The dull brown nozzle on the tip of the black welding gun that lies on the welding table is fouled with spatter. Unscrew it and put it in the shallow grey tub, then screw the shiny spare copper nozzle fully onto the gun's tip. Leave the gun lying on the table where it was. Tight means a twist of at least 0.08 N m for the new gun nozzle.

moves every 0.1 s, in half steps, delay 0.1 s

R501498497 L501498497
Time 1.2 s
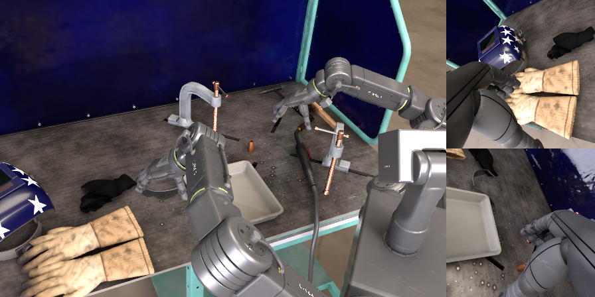C539 R562695524500600500407500537081t513490603i518589604m503590605r489590602l476588586e654676507 L479689443500600500593500463080t513510603i518411604m503410605r489410602l476412586e513643358

R501494497 L501494497
R501484497e498486501 L501484497e499486503
R501468497e498470501 L501470497e499470503
R500450496e498452501 L503452497e500454500
R502436495e495448504 L502438495e501446502
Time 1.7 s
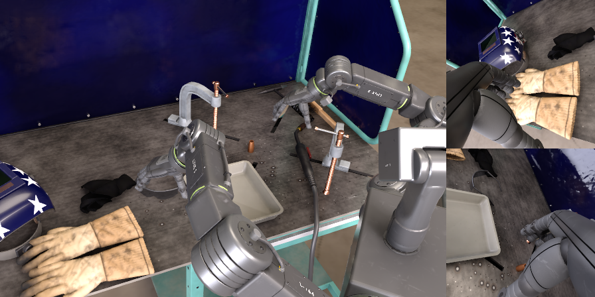C539 R562693524500600500407500537081t513490603i518589604m503590605r489590602l476588586e654674507 L478687443500600500593500463080t513510603i518411604m503410605r489410602l476412586e513641358

R502430495e495446504 L502430495e503442501
R501434497e495446504 L500432496e501444502
R501440497e496446501 L501440497e501446502
R501446497e498446501 L501448497e499448503
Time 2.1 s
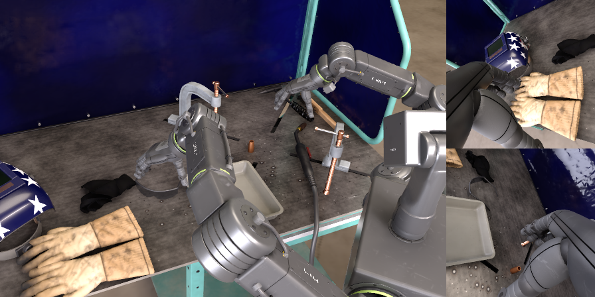C539 R562683523500600500407500537081t513490603i518589604m503590605r489590602l476588586e653666507 L479677443500600500593500463080t513510603i518411604m503410605r489410602l476412586e514632358

R501444497e498446501 L501446497e499446503
R501444497e500444500 L501446497e499446503
R501444497e500444500 L501444497e499446503
R503444497e498446501 L501444497e499446503
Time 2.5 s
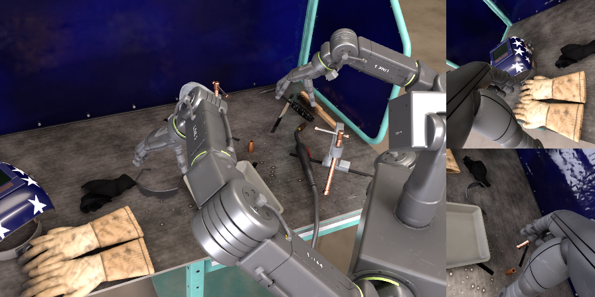C539 R562674524500600500407500537081t513490603i518589604m503590605r489590602l476588586e653657507 L479668443500600500593500463080t513510603i518411604m503410605r489410602l476412586e514623358

R503444497e500446500 L503444497e499444503
R501446497e502442499 L502448495e498444501
R500458496e503444497 L502458495e498450501
R500472496 L500472496e498466501
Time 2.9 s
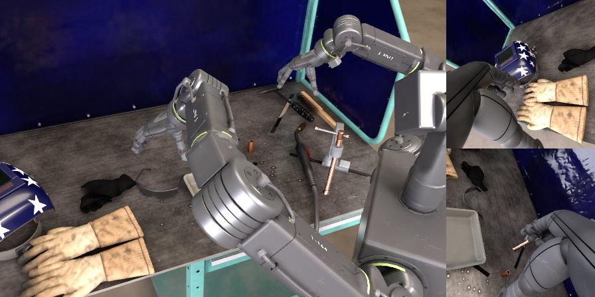C539 R562665524500600500407500537081t513490603i518589604m503590605r489590602l476588586e653648507 L479660443500600500593500463080t513510603i518411604m503410605r489410602l476412586e514614358

hold
L501494497
hold
hold
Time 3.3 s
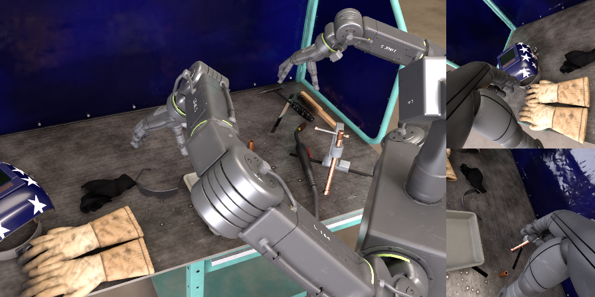C539 R562662523500600500407500537081t513490603i518589604m503590605r489590602l476588586e654642506 L479657443500600500593500463080t513510603i518411604m503410605r489410602l476412586e513610358

hold
hold
hold
Rr500496501
Ri501500500m501500500r500476499l501487505
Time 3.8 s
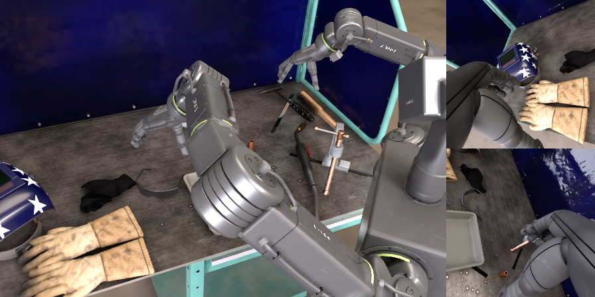C539 R562662523500600500407500537081t513490603i518589604m503590605r489590602l476588586e654643506 L479656443500600500593500463080t513510603i518411604m503410605r489410602l476412586e513610358

Ri502500500r501450481l504461502
Rm502500500r502452459l506448481
Rr502474457l505462461
Rr501494474l502486467
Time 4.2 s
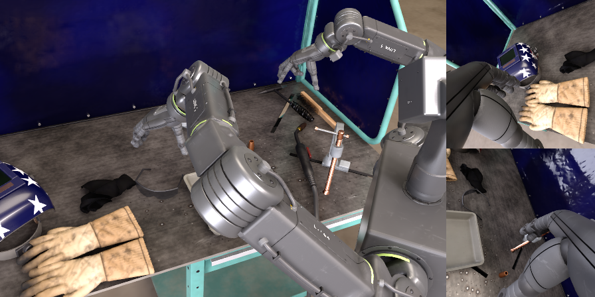C539 R562662524500600500407500537081t513490603i520589604m505590605r491535572l481538578e654643506 L479656443500600500593500463080t513510603i518411604m503410605r489410602l476412586e513610358

Rl500500482
Rl500500496
Rr500500499l501500498
Lr500504501
Li501500500m501500500r500524499l501513505
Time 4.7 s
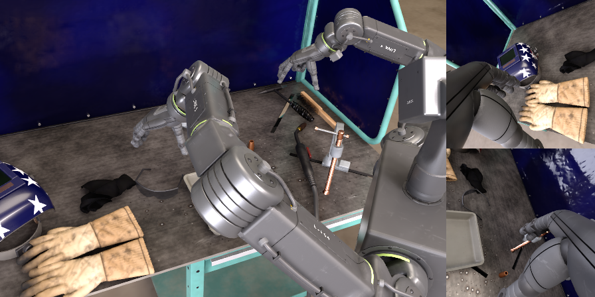C539 R562662524500600500407500537081t513489603i520589604m505590605r491533556l482532552e654643506 L479656443500600500593500463080t513510603i518411604m503410605r489410602l476412586e513610358

Rl500500499 Li502500500r501550481l504539502
Lm502500500r502548459l506552481
Lr502526457l504538461
Lr501506474l502514465
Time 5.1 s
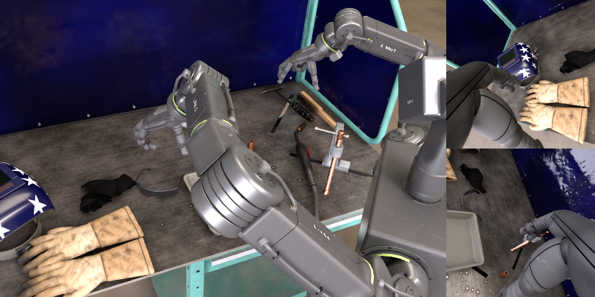C539 R562662524500600500407500537081t513489603i520589604m505590605r491534556l482532550e654643506 L479656443500600500593500463080t513510603i519411604m505410605r490460582l480453586e513610358

Ll500500484
Ll500499496
R502502499500502500500t500504501i500493501m500496500 Lr500500499l501500498
R499510503500506500500t500510501i500487501m500490500
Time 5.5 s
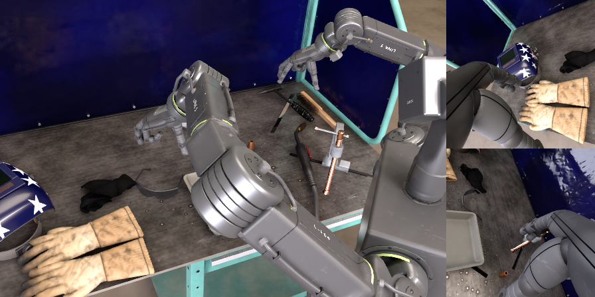C539 R562662524500600500407500537081t513489603i520589604m505590605r491534556l482532550e654643506 L479656443500600500593500463080t513511603i520411604m506410605r491466556l482467552e513609358

R494524511500512500500t500511501i500487500m500488500e497484497
R487544522499524498500t500513500i500489500m500488500e492482501
R479566536499534498500t500512500i500489500m500488500
R471586547499546496500t500511500i500495500m500489500
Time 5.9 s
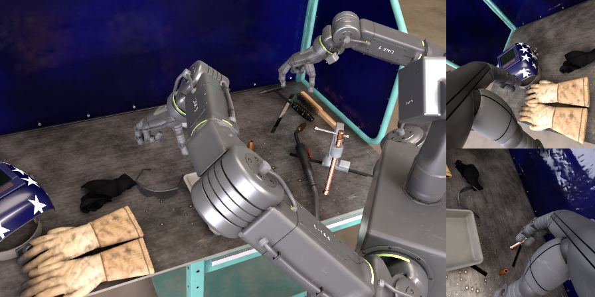C539 R561665525500600499409501542061t513502605i520573605m505577605r491534556l482532550e654641506 L479656443500600500593500463080t513511603i520411604m506410605r491466556l482467550e513610358

R466602558499554496500t500505500i500496500m500495500
R464612563499560496500t500501500i500499500m500499500
R464614563500564496500t500510499i500494500m500496499r500500499l500501499
R464616563502566495500t500502500i500499500m500498500r500501500l500501500
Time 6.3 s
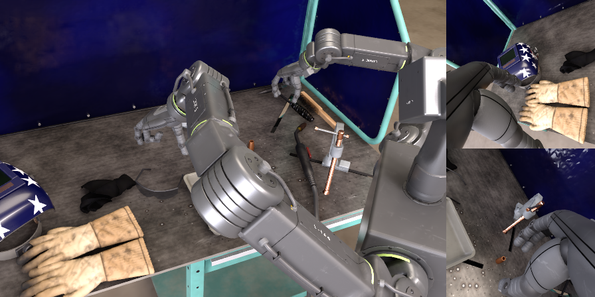C539 R555681534503600497424504565044t513511605i520567605m505568605r491534556l482532550e647642510 L479656443500600500593500463080t513511603i520411604m506410605r492466556l482467550e513609358

R465606558502562495500t500510499i500495499m500494499r500500499l500500499
R472588545502552495500t500497500i500502500m500501500r500500501l501500500
R479566534502540495500
R486550525503532497500l500500501
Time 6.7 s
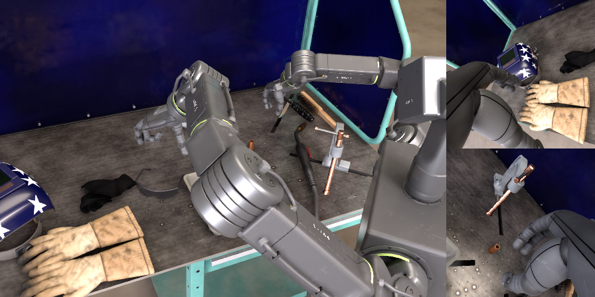C539 R550698544504600495450506587032t513518604i520563605m505563605r492534555l482533550e636654517 L479656443500600500593500463080t513511603i520411604m506410605r492466556l482467550e513609358

R487546522503528497500e457540512 Le500502504
R486544520503528497500e455522511 Le500502504
R483546524505530496500e449504511 Le500502504
R482548526504534494500e441494514
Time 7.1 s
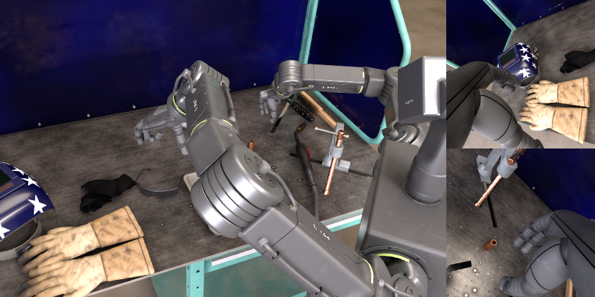C539 R547707548506600495466507594040t513513604i520566605m505566605r492534556l482533550e629661519 L479656443500600500593500463080t513511603i520411604m506410605r492466556l482467550e513609358

R478560532505542492500e423482512 Le501500502
R474574540506554489500e397478511 Le501500504
R471582543512566487500e367470506 Le501502504
R473582547520576484500e336468492
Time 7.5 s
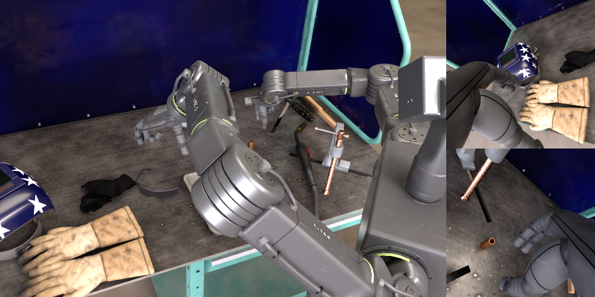C539 R543717553509599495488506599040t513513604i520566605m505566605r492534556l482533550e618659521 L479656443500600500593500463080t513511603i520411604m506410605r492466556l482467550e514609358

R477572541529578487500e332474481
R486556531543570494500e354480472
R492548524546554504500e386494471
R495552527538532511500e425514477
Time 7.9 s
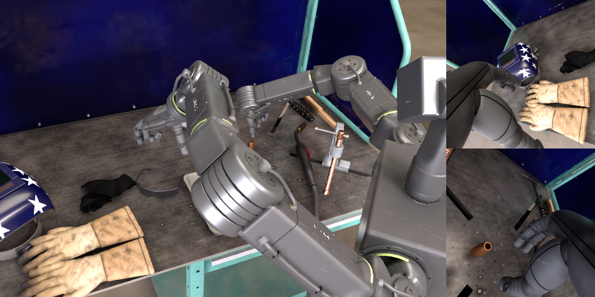C539 R539729561515599502529493596040t513513604i520566605m505566605r492534556l482533550e593655519 L478656443500600500593500463080t513511603i520411604m506410605r492466556l482467550e514609358

R496556529523516515500e449530485
R495550527509506514500
R496536517
hold
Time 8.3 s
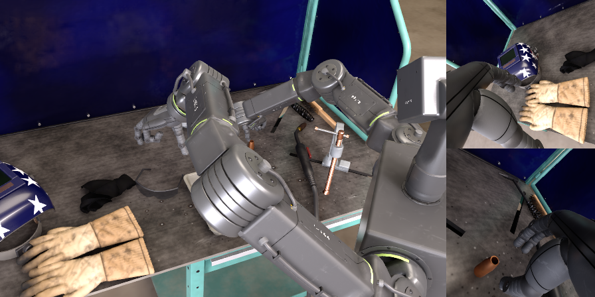C539 R538738567510598517543480588040t513513604i520566605m505566605r492534556l482533550e584657516 L479656443500600500593500463080t513511603i520411604m506410605r491466556l482467550e514609358

R500508500501498502500
hold
R503498497
hold
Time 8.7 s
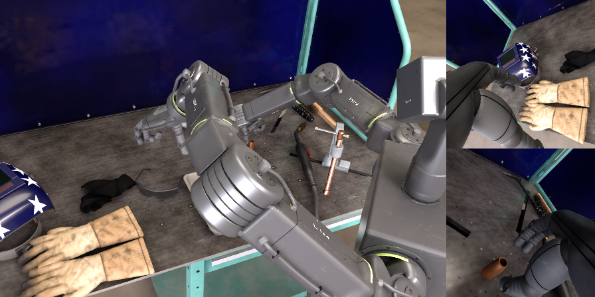C539 R538740568508598517544481588040t513513604i520566605m505566605r492534556l482533550e583659516 L479656443500600500593500463080t513511603i520411604m506410605r492466556l482467550e514609358

hold
R503508501
R506520504
R508540510e492542495
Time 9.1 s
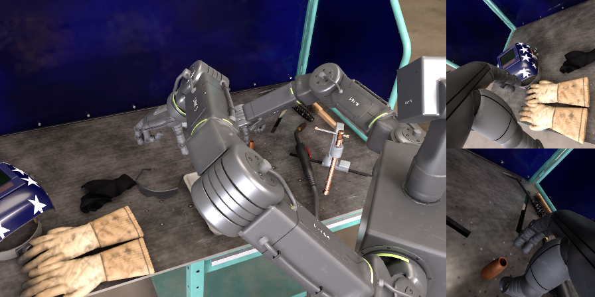C539 R538741568508598517543481588040t513513604i520566605m505566605r492534556l482533550e583659516 L479656443500600500593500463080t513511603i520411604m506410605r491466556l482467550e514609358

R511558513
R511564513
R510562509e484558487
R507548506e489550487
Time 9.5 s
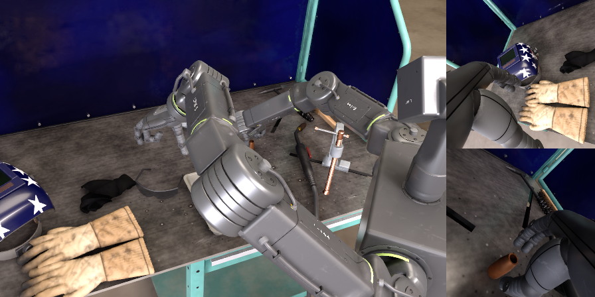C539 R539749570508598517543481588040t513513604i520566605m505566605r492534556l482533550e581666515 L479656443500600500593500463080t513511603i520411604m506410605r492466556l482467550e514609358

R505534502
R504518499
hold
hold
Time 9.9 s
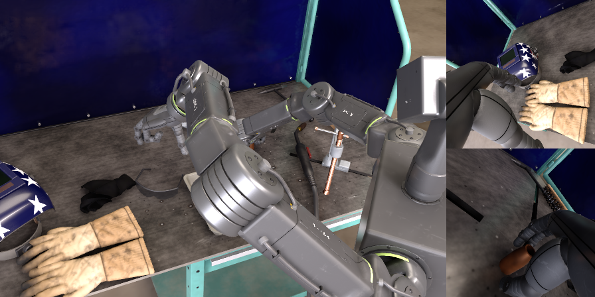C539 R540756571508598517543481588040t513513604i520566605m505566605r492534556l482533550e580672513 L479656443500600500593500463080t513511603i520411604m506410605r492466556l482467550e514609358

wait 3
R503496497
R502494495
hold
hold
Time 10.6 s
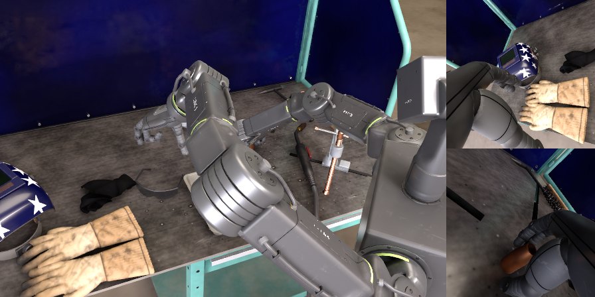C539 R540756571508598517543481588040t513513604i520566605m505566605r492534556l482533550e580672513 L479656443500600500593500463080t513511603i520411604m506410605r492466556l482467550e514609358

R503496497
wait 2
R502498499500502500500t500502500i500498500m500499500
R500500500t500508500i500493500m500493500
Rt500512500i500488500m500489500
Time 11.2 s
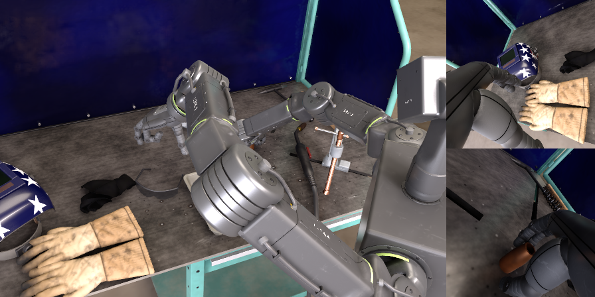C539 R540756571508598517544481588040t513514604i520565605m505566605r492534556l482533550e581672514 L479656443500600500593500463080t513511603i520411604m506410605r492466556l482467550e514609358

Rt500511500i500488500m500489500
Rt500501500i500499500m500499500
Rt500505499i500497499m500498499r500500498l500500499
Rt501510497i499495498m500496498l501500498
